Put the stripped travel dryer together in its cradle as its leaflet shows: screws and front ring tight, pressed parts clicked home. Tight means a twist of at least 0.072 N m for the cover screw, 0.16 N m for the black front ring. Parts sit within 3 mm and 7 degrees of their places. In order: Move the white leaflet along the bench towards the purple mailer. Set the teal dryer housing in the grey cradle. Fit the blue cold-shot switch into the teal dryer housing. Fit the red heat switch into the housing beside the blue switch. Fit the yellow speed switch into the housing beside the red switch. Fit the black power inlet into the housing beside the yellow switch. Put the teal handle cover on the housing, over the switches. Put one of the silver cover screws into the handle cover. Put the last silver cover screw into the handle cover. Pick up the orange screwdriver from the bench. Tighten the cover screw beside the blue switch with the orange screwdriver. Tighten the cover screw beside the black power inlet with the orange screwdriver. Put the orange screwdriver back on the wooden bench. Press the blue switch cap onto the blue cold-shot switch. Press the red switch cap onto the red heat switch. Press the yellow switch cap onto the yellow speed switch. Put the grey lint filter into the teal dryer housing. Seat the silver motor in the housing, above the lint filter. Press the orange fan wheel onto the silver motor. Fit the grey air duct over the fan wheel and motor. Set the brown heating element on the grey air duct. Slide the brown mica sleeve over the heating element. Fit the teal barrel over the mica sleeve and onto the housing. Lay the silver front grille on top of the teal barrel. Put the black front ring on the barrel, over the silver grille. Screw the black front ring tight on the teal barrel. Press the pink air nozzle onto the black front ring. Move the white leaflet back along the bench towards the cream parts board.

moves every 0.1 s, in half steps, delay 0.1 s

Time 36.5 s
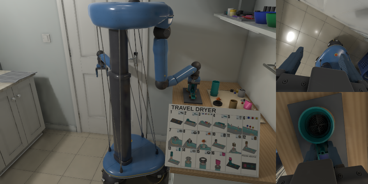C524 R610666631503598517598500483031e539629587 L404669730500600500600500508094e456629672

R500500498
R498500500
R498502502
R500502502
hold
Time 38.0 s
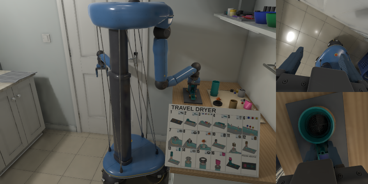C524 R610668631503598517598500483033e538629587 L404669730500600500600500508094e456629672

hold
hold
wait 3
R500470500
R502442498502502498500
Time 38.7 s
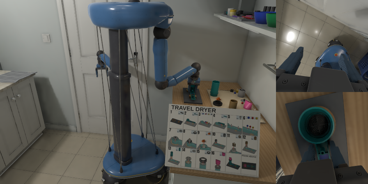C524 R610665631503598517598500483040e539629587 L404669730500600500600500508094e456629672

R508438494502504498500
R516446486504506498500
R538462464506516496500
R562480442506526494500
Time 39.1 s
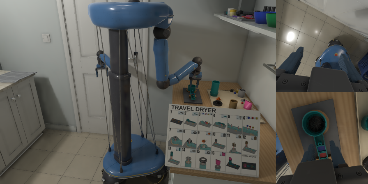C524 R614654626507598520597498476040e542629588 L404669730500600500600500508094e456629672

R578486424506536496500
R588488412506542498500
R592488408506546498500
R592488406506548498500
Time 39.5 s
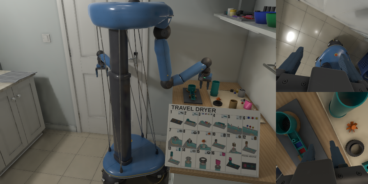C524 R633651608515596522585498448040e552628587 L404669730500600500600500508094e456629672

R592488406506552496500
R594490406506554494500
R594494406506554494500
R594496404504556494500
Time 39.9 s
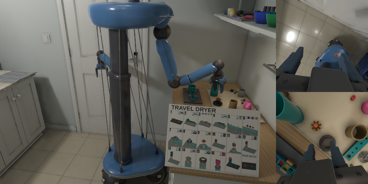C524 R653649587526595519558500418040e564624583 L404669730500600500600500508094e456629672

R592500404504556492500
R592502402502554490500
R594504402502552492500
R592506402502548492500
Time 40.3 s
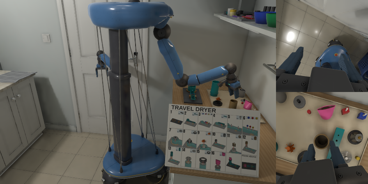C524 R674649566537593508521501402040e577618576 L404669730500600500600500508094e456629672

R590510402500544492500
R588514408498538492500
R578512420498530492500
R562510432498522494500
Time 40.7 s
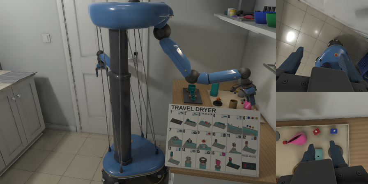C524 R692652545542591497492501400040e591608569 L405669730500600500600500508094e456629672

R546508452498512496500
R530506468498506498500
R514504484
R506502496500502500500
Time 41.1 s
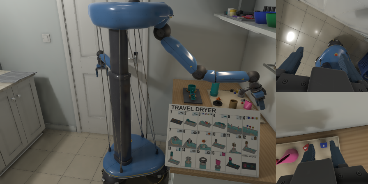C524 R699653537543590494486500401040e597602565 L405669730500600500600500508094e456629672

hold
hold
R498500502
hold
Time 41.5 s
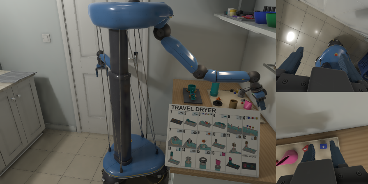C524 R700654537543590494485500401040e598601565 L404669730500600500600500508094e456629672

R500504500 L500504500
R500516500e500518500 L500518500e500518500
R500530500e498534500 L500530500e500534500
R500534500e498538500 L500532498e500536500
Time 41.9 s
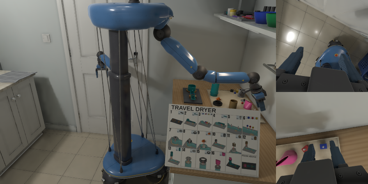C524 R700658538543590494485500401040e598604565 L405673730500600500600500508094e457633672

R502520500e500524500 L500520500e500524500
L500508500
hold
R498500500
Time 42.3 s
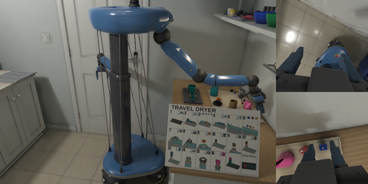C524 R700660538543590494485500401040e598607565 L405676730500600500600500508094e456636672

hold
hold
R500516500500506500500
R498532500500512500500
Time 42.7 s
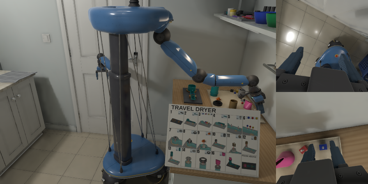C524 R700662537543590493483500401040e598608565 L405676730500600500600500508094e456636672

R498536500
R500532500
R500524500
R498514500
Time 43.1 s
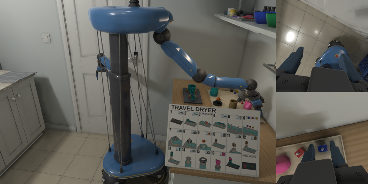C524 R700668538542590492480500402040e598607566 L405676730500600500600500508094e457636672

hold
hold
R500500500500500500460
hold
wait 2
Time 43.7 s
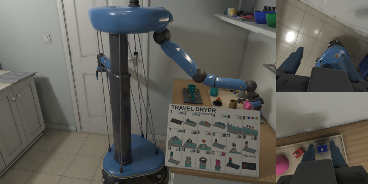C524 R699670538543590492480500402040e598607566 L405676730500600500600500508094e456636672

hold
hold
hold
hold
R500478500
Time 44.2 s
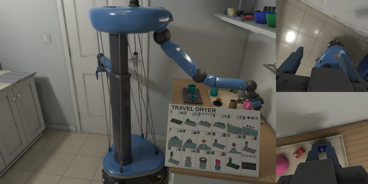C524 R699670538543590492480500402024e598607566 L405676730500600500600500508094e456636672

R500456500
R494444506
R484442516500496500500
R464450536500490500500
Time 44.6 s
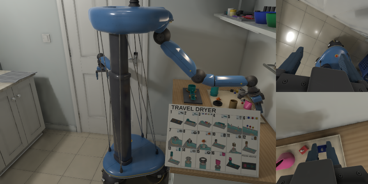C524 R698660539543590492480500402024e597609566 L405676730500600500600500508094e457636672

R442464556500482500500
R424472576500472500500
R416474588500464500500
R410478592500456502500
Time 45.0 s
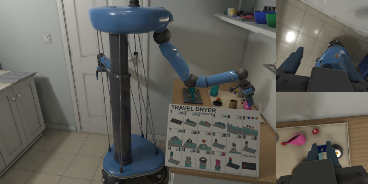C524 R685652552544590498497500400024e586619571 L405676730500600500600500508094e457636672

R408482594500450502500
R408488594502446500500
R406492594502442500500
R406496594500440502500
